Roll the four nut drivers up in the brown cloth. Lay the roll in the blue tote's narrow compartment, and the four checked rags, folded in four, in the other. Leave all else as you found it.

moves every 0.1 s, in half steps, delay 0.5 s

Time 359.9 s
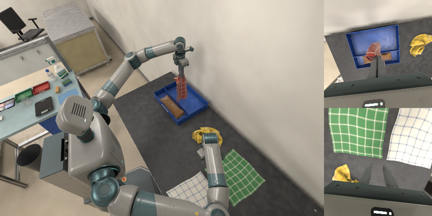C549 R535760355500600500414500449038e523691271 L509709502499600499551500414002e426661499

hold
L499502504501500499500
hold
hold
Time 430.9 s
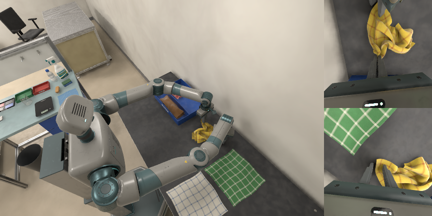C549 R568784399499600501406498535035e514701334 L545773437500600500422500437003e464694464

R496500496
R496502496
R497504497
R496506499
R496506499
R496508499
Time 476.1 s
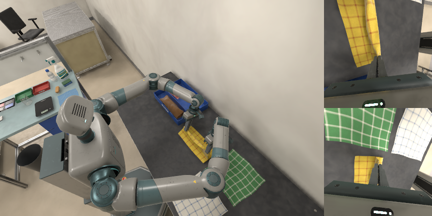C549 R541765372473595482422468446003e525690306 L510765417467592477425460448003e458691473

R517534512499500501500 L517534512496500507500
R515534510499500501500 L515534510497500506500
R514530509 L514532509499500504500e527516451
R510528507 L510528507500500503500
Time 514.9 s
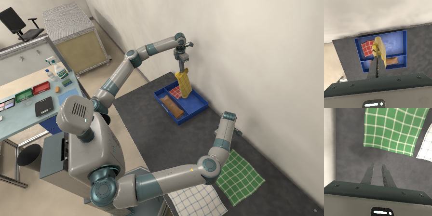C549 R563764386494600496418493443030e524686315 L511710516500600500551500414003e428656497

hold
hold
hold
hold
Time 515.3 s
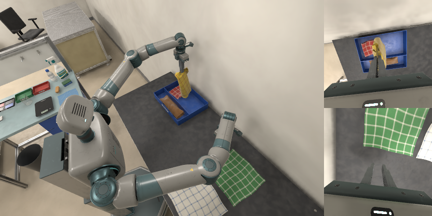C549 R563764386494600496418493443030e524686315 L511710516500600500551500414003e428656497

hold
hold
hold
hold
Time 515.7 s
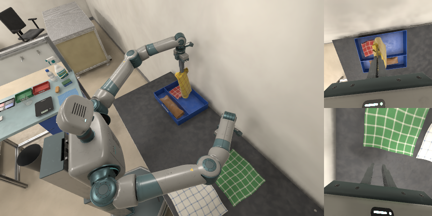C549 R563764386494600496418493443030e524686315 L511710516500600500551500414003e428656497

hold
hold
hold
hold
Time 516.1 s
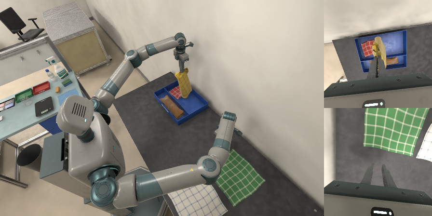C549 R563764386494600496418493443030e524686315 L511710516500600500551500414003e428656497

hold
hold
hold
L499504496
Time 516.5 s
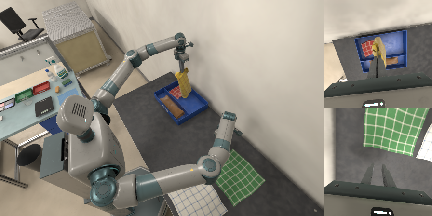C549 R563764386494600496418493443030e524686315 L511710516500600500551500414003e428656497

L499512493
L502522490
L503530489
L504534484
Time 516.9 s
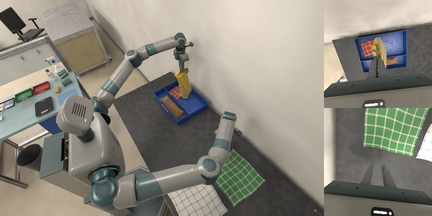C549 R563764386494600496418493443030e524686315 L511710516500600500551500414003e428656497

L506536483
L507534479
L510532476
L512530472
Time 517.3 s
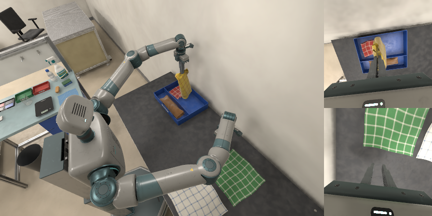C549 R563764386494600496418493443030e524686315 L511714516500600500551500414003e428657498

L513530470
L513528470
L513526470
L513526470e517510489
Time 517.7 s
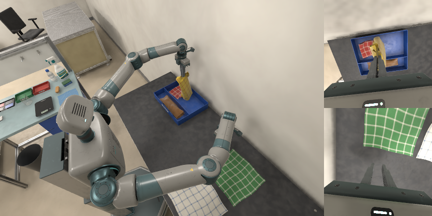C549 R563764386494600496418493443030e524686315 L513720513500600500551500414003e429661498

L513526470
L513526470
L513528470
L515528469
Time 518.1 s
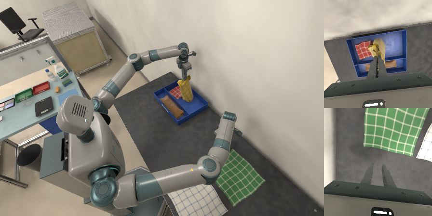C549 R563764386494600496418493443030e524686315 L515726508500600500551500414003e430663497

L513528470
L513526470
L513526470
L515526469
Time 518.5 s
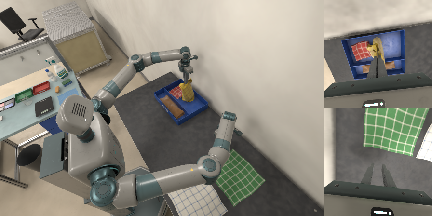C549 R563764386494600496418493443030e524685315 L518731504500600500551500414003e433665496

L513528470
L513526470
L514526472
L513526470
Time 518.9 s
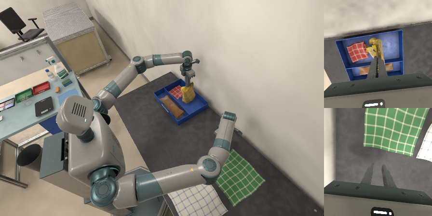C549 R563764386494600496418493443030e524685316 L521736499500600500551500414003e435668495

L513528470
L513528470
L513526470e526512483
L513526470e526512481
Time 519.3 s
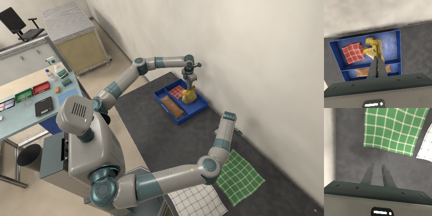C549 R563764386494600496418493443030e524685316 L524741495500600500551500414003e438670493

L515526469e527512479
L513526470
L513526473
L510522476
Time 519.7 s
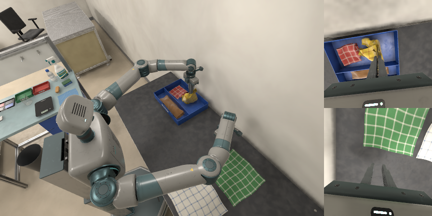C549 R563764386494600496418493443030e524685316 L526746490500600500551500414003e441673491

L509516480501500499500
L504508487
hold
hold
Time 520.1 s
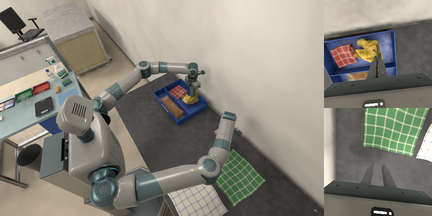C549 R563764386494600496418493443030e524685315 L529751486500600500551500414003e444675489

hold
L496486501
L493474504
L489454511
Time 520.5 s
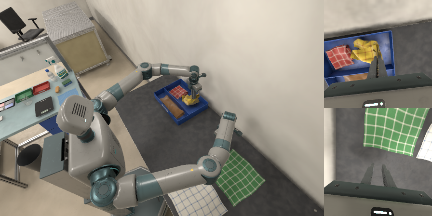C549 R563764386494600496418493443030e524685315 L530754483500600500551500414003e445676488

L486438517
L484426521
L484420521
L484418521e496458501
L484416521
L484418521
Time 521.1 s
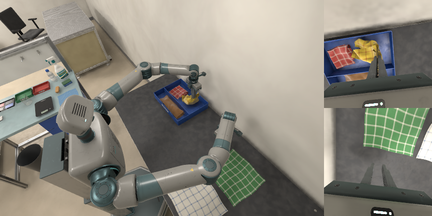C549 R563764386494600496418493443030e524685315 L529749485501600500551500414003e443673489

L484418518
L486418517
L484416515
L481416513
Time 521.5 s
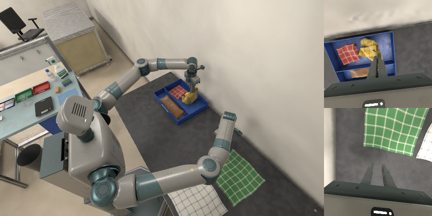C549 R563764386494600496418493443030e524685315 L527735490501600500551500414003e440666491

L479414510
L476416507e497458494
L473418507
L463424505
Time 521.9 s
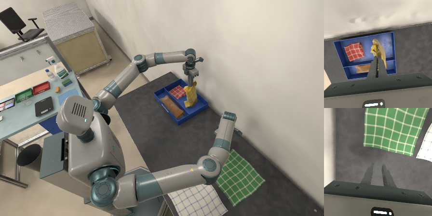C549 R563764386494600496418493443030e524685316 L524721493501600500551500414003e438660492

L453432504
L438448496
L428464489
L420478481
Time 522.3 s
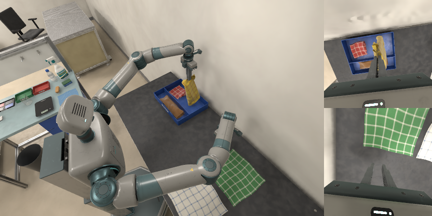C549 R563764386494600496418493443030e524686316 L521708495501600500551500414003e436653492

L418486476e440498530
L417488472
L418490468
L420492467
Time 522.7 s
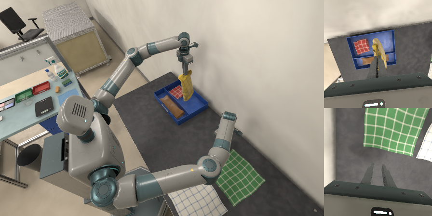C549 R563764386494600496418493443030e524686315 L513698496501600501551500414003e427649496

L421494465
L421494462
L421496459
L424498457e452502514
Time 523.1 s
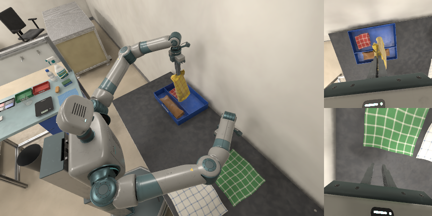C549 R563764386494600496418493443030e524686316 L500695492501600501551500414003e415649502

L424502454
L427504451
L428508450
L430510448
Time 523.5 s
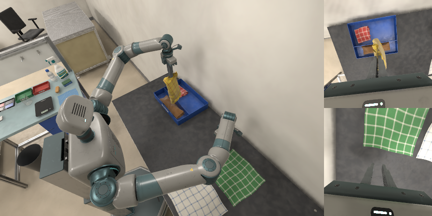C549 R563764386494600496418493443030e524686316 L486695486501600501551500414003e405651505

L433514445
L434516444
L438518443
L443522441
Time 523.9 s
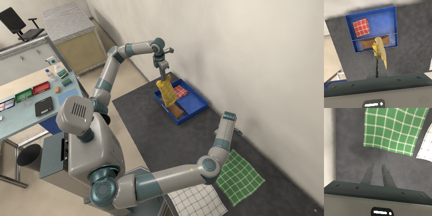C549 R563764386494600496418493443030e523686316 L474695479501600501551500414003e396652508

L450524443e486502503
L465518459
L482508476
hold
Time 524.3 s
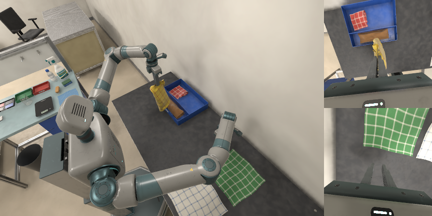C549 R563764386494600496418493443030e523686316 L462698470501600501551500414003e389653509

hold
hold
hold
hold
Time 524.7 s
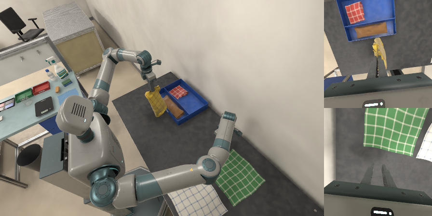C549 R563764386494600496418493443030e523686316 L455702462501600501551500414003e387654509

hold
hold
L495510474
L494522450
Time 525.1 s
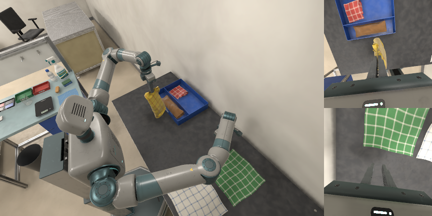C549 R563764386494600496418493443030e523686316 L455702461500600500551500414003e387654509

L495532432
L501532426
L509534427
L515534429
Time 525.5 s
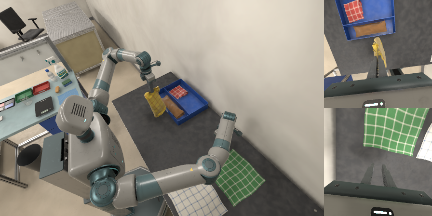C549 R563764386494600496418493443030e523686316 L455702461500600500551500414003e387654509

L523534432
L528532434
L530530434e578492474
L533528434e580496473
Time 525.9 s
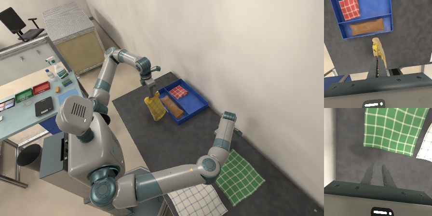C549 R563764386494600496418493443030e523686316 L455707451500600501551501414003e396653508

L535528433e580496470
L535528433
L535528435
L535528435
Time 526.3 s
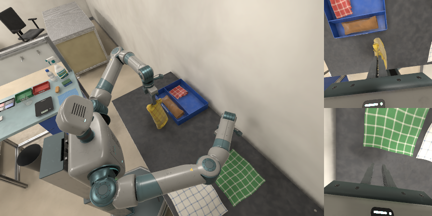C549 R563764386494600496418493443030e523686316 L459714440500600501551501414003e408652505

L533532437
L533534437
L532536438
L532538438
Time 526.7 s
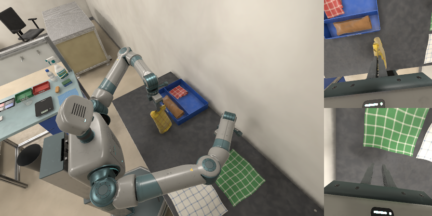C549 R563764386494600496418493443030e523686316 L465719429500600501551501414003e422652499

L530540440
L532542441
L530542442
L529544444
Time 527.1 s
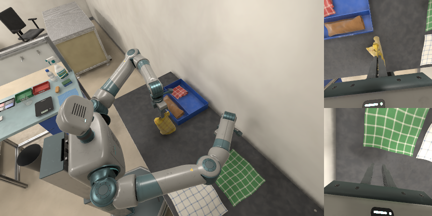C549 R563764386494600496418493443030e524686316 L472725418500600501551501414003e435654492

L529544444
L528546445e551528453
L527544448e547528454
L526546452e543530455
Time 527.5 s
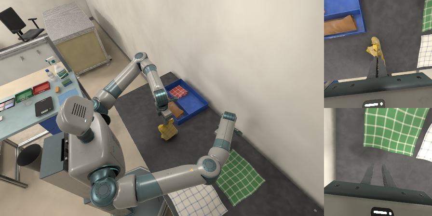C549 R563764386494600496418493443030e524686316 L477732408500600501551501414003e447658485

L525546454e537532461
L525546454
L523546455
L523546455
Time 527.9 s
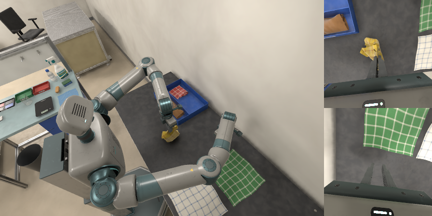C549 R563764386494600496418493443030e524685316 L483741398500600501551501414003e456662477

L523546455
L522546456
L522544459
L519542462
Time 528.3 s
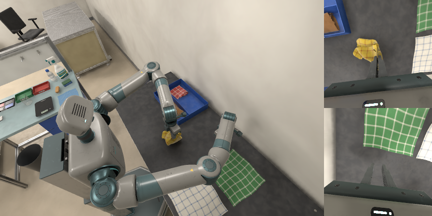C549 R563764386494600496418493443030e524686316 L487748391500600501551501414003e463668469

L517538466
L515536469
L512528475
L509520483
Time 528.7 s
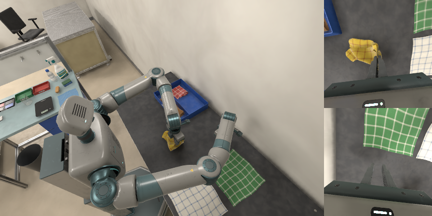C549 R563764386494600496418493443030e524686316 L492757384500600501551501414003e468674462

L503510489
hold
L499500499
hold
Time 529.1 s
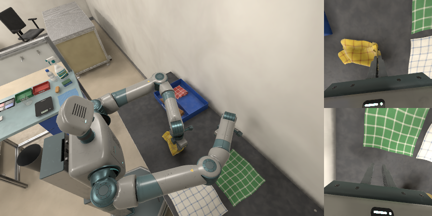C549 R563764386494600496418493443030e524686316 L495764378500600501551501414003e471679456

hold
hold
hold
L499498504
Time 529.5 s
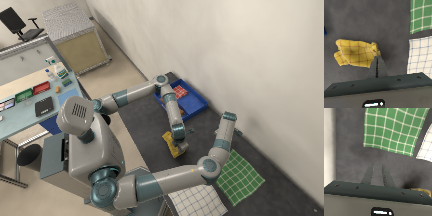C549 R563764386494600496418493443030e524686316 L496766376500600500551500414003e472680455

hold
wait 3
L493496507
L487492518
L478488535
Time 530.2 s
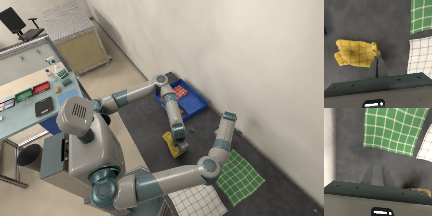C549 R563764386494600496418493443030e524686316 L496766377500600500551500414003e472680455

L470484546e473484549
L464482558e467480555
L461480560
L461482563
L461482563
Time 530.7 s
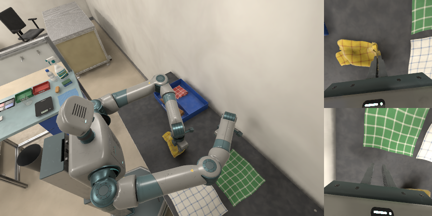C549 R563764386494600496418493443030e524686316 L495765379501600500551500414003e470679458

L461482566
L460482565
L460484565
L461484563
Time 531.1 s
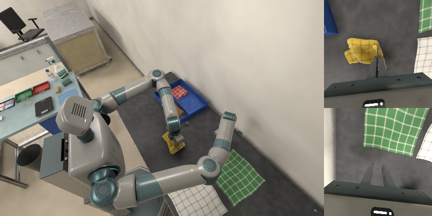C549 R563764386494600496418493443030e523685316 L488762391501600500551500414003e464676468

L461486563
Re497506508 L461486563e440486553
L460486565e437484553
L460486565
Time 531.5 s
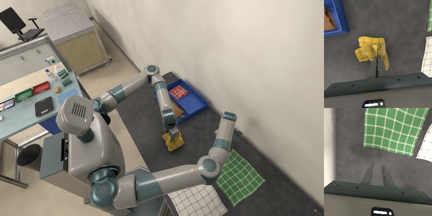C549 R563764386494600496418493443030e523686316 L482759401501600500551500414003e455674479

L460488565
L460490565
L461488563
L461488563
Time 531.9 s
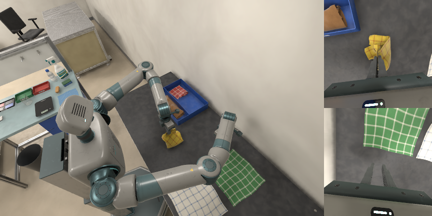C549 R563764386494600496418493443030e523686316 L476757412501600500551500414003e444672488

L461488563500500500500
L461488563497500500500
L461488563496500499500
L461488563e403494536
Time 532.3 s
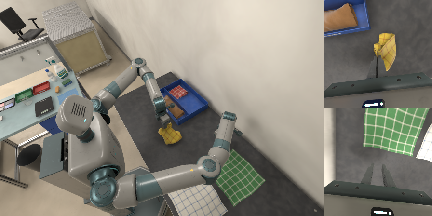C549 R563764386494600496418493443030e523686316 L469755423501600500551500414003e431671497

Re499500507 L461490563497500497500e403496533
L463490562497500497500e399500529
L463490562496500499500e396504526
L461494560496500499500e399506520
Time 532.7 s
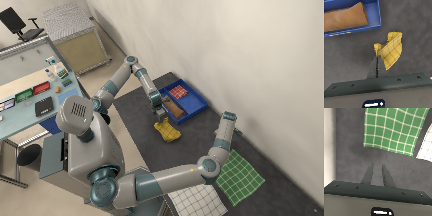C549 R563764386494600496418493443030e523686316 L462754434501600498551498414003e415670505

L461494560494500497500e397506514
L463494562e399504512
L461500563496500496500e397508506
L463502562497500497500
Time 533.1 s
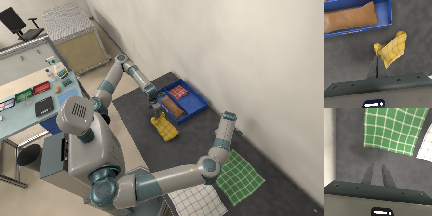C549 R563764386494600496418493443030e524686316 L456752445503600496551495414003e397670510

L463508562494500497500
L464512560494500497500
L463516559494500497500
L463518559496500496500
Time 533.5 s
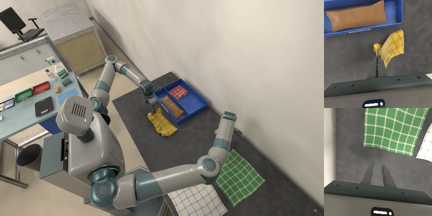C549 R563764386494600496418493443030e524686316 L449752456505600492551491414003e379671511

L463522559496500496500
L464524558493500496500
L465528556493500496500
L467530555493500496500
